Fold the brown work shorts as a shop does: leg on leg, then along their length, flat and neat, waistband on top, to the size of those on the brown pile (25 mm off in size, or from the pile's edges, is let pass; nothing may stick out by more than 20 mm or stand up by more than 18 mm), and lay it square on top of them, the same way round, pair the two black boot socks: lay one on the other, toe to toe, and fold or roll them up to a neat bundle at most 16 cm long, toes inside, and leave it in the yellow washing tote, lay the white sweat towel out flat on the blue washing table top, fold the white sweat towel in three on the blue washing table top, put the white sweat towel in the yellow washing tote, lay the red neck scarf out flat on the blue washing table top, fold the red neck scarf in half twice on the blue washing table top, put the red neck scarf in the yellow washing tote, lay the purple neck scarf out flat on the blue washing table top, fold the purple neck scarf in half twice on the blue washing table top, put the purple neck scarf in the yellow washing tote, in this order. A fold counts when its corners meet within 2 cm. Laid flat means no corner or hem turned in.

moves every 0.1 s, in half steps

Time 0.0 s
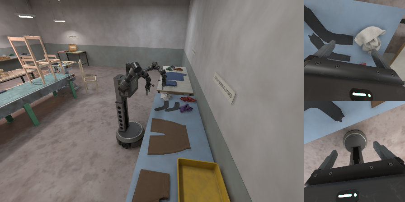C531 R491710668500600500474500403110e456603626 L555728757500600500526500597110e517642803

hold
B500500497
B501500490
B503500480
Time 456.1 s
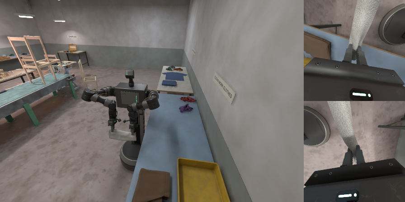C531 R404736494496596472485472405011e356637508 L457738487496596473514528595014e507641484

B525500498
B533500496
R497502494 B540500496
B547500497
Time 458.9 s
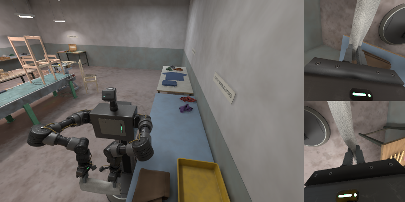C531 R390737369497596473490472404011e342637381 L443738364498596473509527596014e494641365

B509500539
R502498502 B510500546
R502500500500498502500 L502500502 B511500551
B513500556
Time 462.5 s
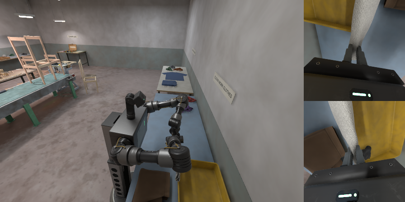C531 R557737394527596494594472479011e539637348 L568738447527596495406527521014e574641496

hold
R502500498 L502498498
R505500495 L503498495
R510500488 L508498489
R516500483500498500500 L514498484500498500500
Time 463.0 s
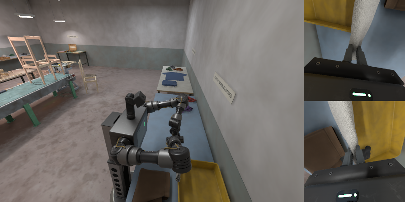C531 R558737393527596494594472479011e539637346 L569738446527596495406527521014e574641496

R523500476 L521498478
R528500471500498500500 L526498472500498500500
R533500468500496500500 L529498469
R537498466500496500500 L531498467500496500500
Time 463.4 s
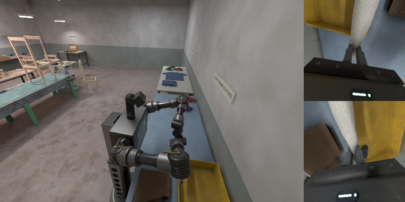C531 R564737388526596494594473480011e537639340 L574738440526596495406527520014e574642493

R539498465500496500500 L533498466
R541500467 L535498466
R541500467500496500500 L537498468498498500500
R542500469e491502483 L538498470498496500500
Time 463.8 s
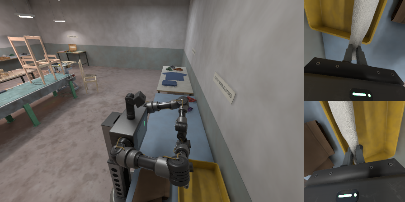C531 R572737381526596495595473482011e535641334 L581738433526596496405526518014e574643489

R542500469500496500500 L540498469
R544500471 L540498471500498500500
R544500473500496500500 L540498473500496500500
R545500475 L542500473
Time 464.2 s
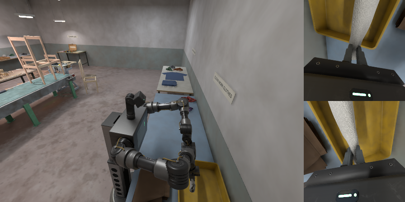C531 R581737374526597496595474484011e534642332 L590737427526597496405526516014e573645485

R545500477500496500500 L543500477
R547502478 L546500481498498500500
R548502482 L546500483498496500500
R550504486498498500500 L548502484
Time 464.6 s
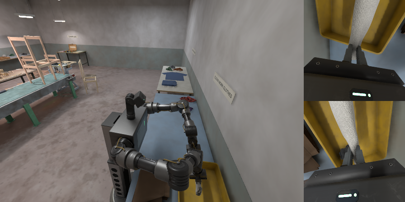C531 R591737370526597496595474485011e535645332 L599737422525597496404526515014e573647481

R548510486 L546508487
R546516487500498500500e516514522 L546516487500500500500
R544520487 L546522487
R543524487500498500500 L544524487
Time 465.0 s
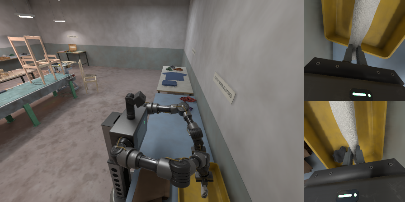C531 R601740367525597496596475486011e538648337 L609741419525597496404525515014e572651475

R539530488 L539528490500500500500
R537532492500500502500 L535534490
R529540493 L529540493500498502500
R519546495 L521546495
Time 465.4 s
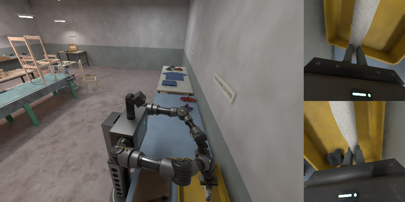C531 R609747365524597497596476485011e542655342 L616747417524597497404524515014e571658469

R512550496500498502500 L514550498500498502500
R508550499 L508550499500500502500
R506552499 L506552499
R504552499500500502500 L504552501500500502500
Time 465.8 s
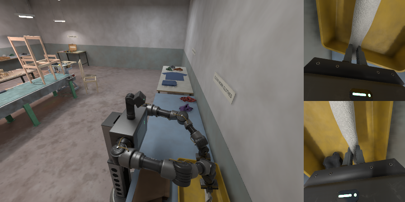C531 R611758364523597497596477486011e544663345 L619758417522597497404522515014e570666466

R502552500 L502552500
R500550500499500504500 L500550500500500502500
R490548502499500506500e505532519 L490548502501500506500
R479544505502498510500e504526514 L478544503502498510500
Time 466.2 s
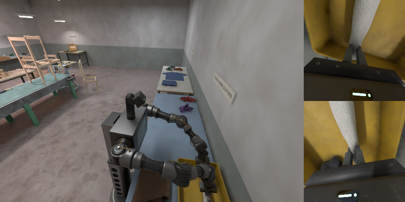C531 R611769364520598497597480485011e545671348 L618769417520598497403520515014e569675462

R464538506502498512500e500526500 L466538505502498512500
R456534505502500514500e497526494 L457534507502500512500
R452528506503500516500e497520492 L453528508501500516500e501520508
R453528508503500518500 L453530508501500518500
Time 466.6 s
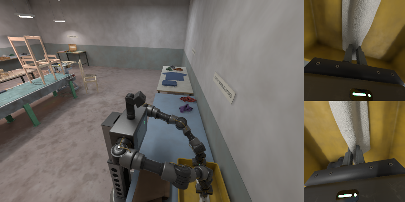C531 R602777365511599499598489485011e545676348 L610776418511599498402511515014e569680463

R470530505503500518500 L471532507503500518500
R490536502503500516500 L490536504503500516500
R504532499500500510500 L502534500502500510500
R508526499 L508524497
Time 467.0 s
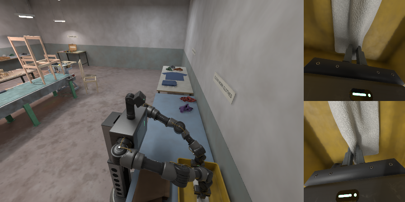C531 R599783366500600500599500485011e546682354 L607783419500600500401500515013e564688457

R506516499 L508514499
R502510500e500522510 L504508499
Re499514504
R500502500500500502500 L500502500
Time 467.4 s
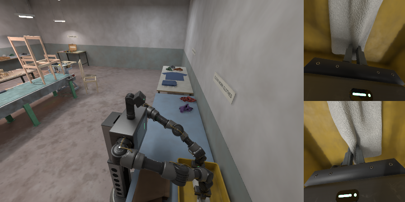C531 R600786366500600500599500485011e546686356 L608785418501600500401501515013e561691454

hold
hold
hold
hold
hold
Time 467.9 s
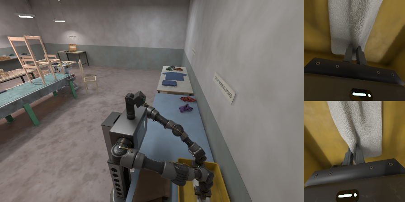C531 R600786366500600500599500485011e546686357 L608786418501600500401501515013e561691454

L498502502
hold
hold
hold
hold
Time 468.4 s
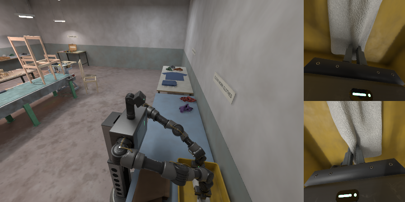C531 R600786366500600500599500485011e546686357 L608786419500600500401500515013e562691454

R498504498501500504500 L500504502503500504500
R500508500501500506500 L498506502501500508500
R500510500501500508500 L496506499501500508500
R500506500501500508500 L494506501499500508500
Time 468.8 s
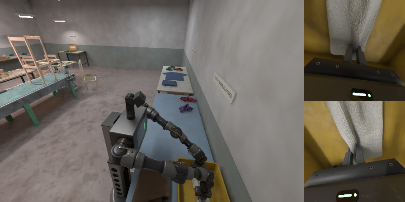C531 R600787366497600501599503485011e547689362 L608787419497600500401497515013e558694451

hold
R498502500 L498502500500500502500
R498502500
hold
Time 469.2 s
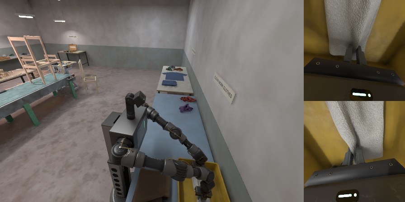C531 R600787366495600501599505485011e547690365 L607787419495600500401495515013e557695450

hold
R498502500 L498504502
R498504500
L496504501
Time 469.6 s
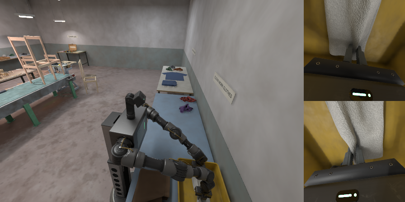C531 R600787366495600501599505485011e547690365 L607787419495600500401495515013e557695450

hold
R498504500
hold
L496506501
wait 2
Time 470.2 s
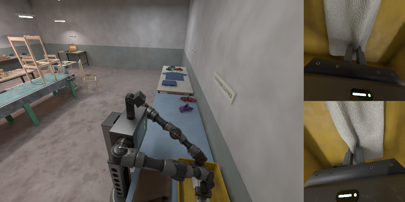C531 R600787366495600501599505485011e547691365 L607787419495600500401495515013e557695450

L498504502
hold
R498504500500500502510 L498504500502500500510
R496504501501500504505 L494504501502500502503
R494502501 L492504501
R496502501
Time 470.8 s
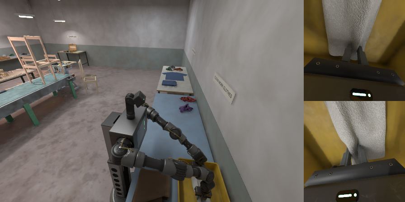C531 R600787366494600501599506485017e547691366 L606787419494600501401494515018e557695450

hold
R498504500500500502500
hold
hold
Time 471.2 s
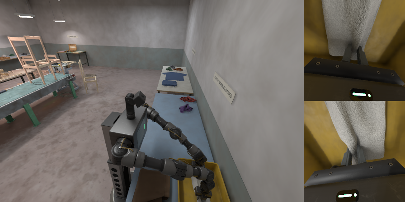C531 R600787366494600501599506485017e547691367 L606787419494600501401494515018e557695450

hold
hold
R496504499498500500504 L498502502500500500504
R494504499498500498500 L496502503500502498500
R492502499499500496509 L496502501499502496508
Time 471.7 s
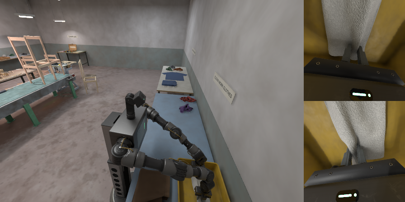C531 R600788366495600500599505485018e547691365 L606787419495600501401495515022e558695451

R492502501499500496500 L494502501499500496500
R494502499499500496504 L494502501499500496505
R494504501499502496500 L494502501499500496500
R494502501500502498504 L496502503500500498504
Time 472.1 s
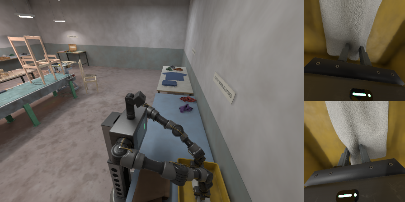C531 R598788366498600500599502485030e546688358 L605788419498600500401498515031e562692455

R494502501500500500500 L494502503
R494502501500500500504 L494502501500500500504
R494504501 L494502501
R494504499500500500505 L494502501500500500504
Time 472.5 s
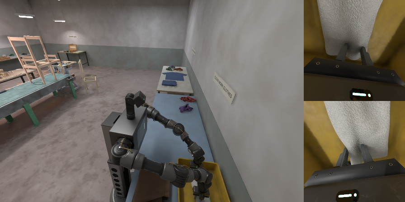C531 R597788366499600500599501485038e545687355 L604788419499600500401499515039e563691457

R492504499 L494504501
R494502499500500502504 L494502501500500500504
R494502501 L494502501
R494504501500500502504 L496504503500500502505
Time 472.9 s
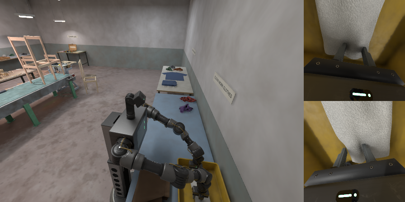C531 R596788367499600500599501485048e545687354 L603788419499600500401499515047e564690459

R492504501 L494504501
R494504501500500500504 L494502501500500500504
R494502501 L494502501
R494502501 L496504501
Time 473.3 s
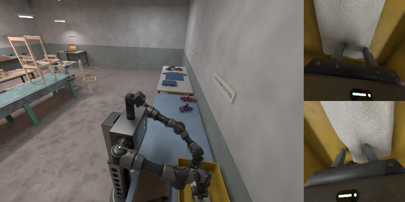C531 R595788367499600500599501485056e545687352 L602788419499600500401499515056e565690460

hold
R498504498
hold
hold
R498498500 L498498500
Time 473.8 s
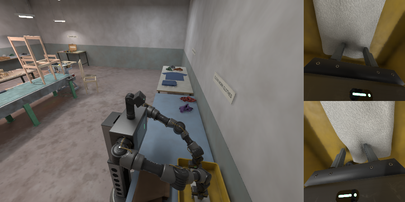C531 R595788367499600500599501485056e545687352 L602788419499600500401499515056e565690460

R498490500 L498490500
R498476500 L500474500
R500460500 L500460500500498500500
R498442500 L498442500
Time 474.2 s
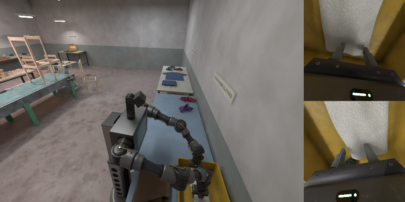C531 R595782367499600500599501485056e545683350 L602782419499600500401499515056e567686462

R492430501500500498500 L492430503
R480420503 L480420503
R468414505 L468416503
R457418507 L456416505
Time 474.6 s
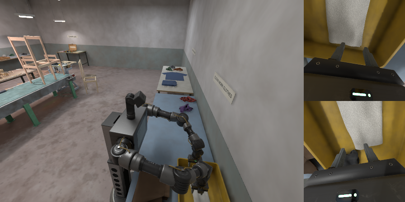C531 R590765368500600500599500485056e543672341 L597765420500600500401500515056e572673469

R447422509e479440455 L449420510e515434540
R439428510500502502500e478434461 L445428525500502500500e514430550
R431434511500504502500e476434463 L446436541500504500500e511434557
R427444512500506502500e474450464 L451444559500504502500e508434564
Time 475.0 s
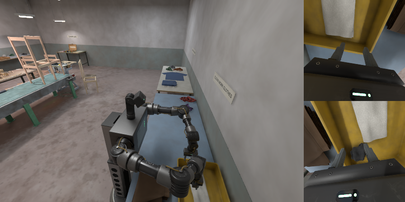C531 R577751370500600500599500483056e538659332 L586751426501600500401501517056e575660480

R427452510e475450468 L457452572500504502500e505440572
R431462509500504502500e476452475 L462462581500504502500
R431468511500504502500e478460479 L467468584500504502500
R431474511500504502500e480476479 L469476588502504502500
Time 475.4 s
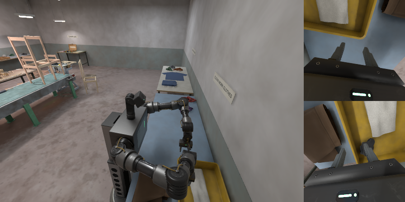C531 R563743372500600499598500481056e533650326 L579743442501600500402501519056e576650496

R435480510500504502500e483484480 L471480588
R440488507e485486482 L475488585500502502500
R446492507500502502500e490492487 L480492576500502502500
R457494507 L484496563
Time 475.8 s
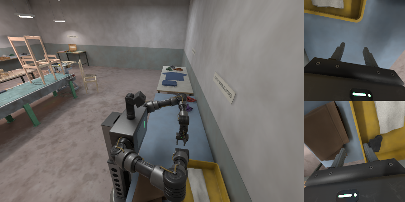C531 R551740373500600499598500479056e530647323 L574740459500600500402500521056e575646513

R466498505500502502500 L486498549500502502500
R478500503 L491500532
R486500500 L495500519
L497500509
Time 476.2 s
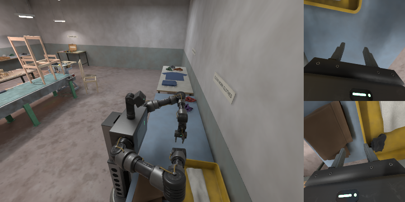C531 R547740374499600500598501478056e529647322 L572740465500600500402500522056e574646521

hold
R498500500
hold
hold
B499500502
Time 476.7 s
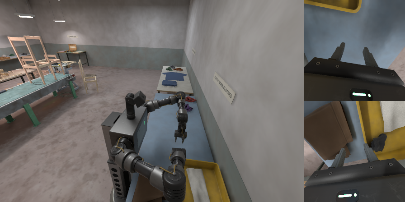C531 R547740374499600500598501478056e529647322 L572740465499600500402499522056e574646521

R500500500 B496500509
B493500519
B489500530
R499498504 B484499539
